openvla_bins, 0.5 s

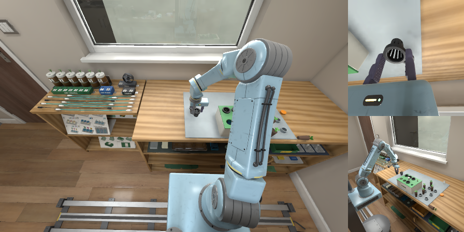R 121 -37 776, 0 63 77, -100 -1 1, 46. Base. Camera 698, 0 -63 -78

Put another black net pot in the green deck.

205 131 78 128 128 128 145 128 128 128
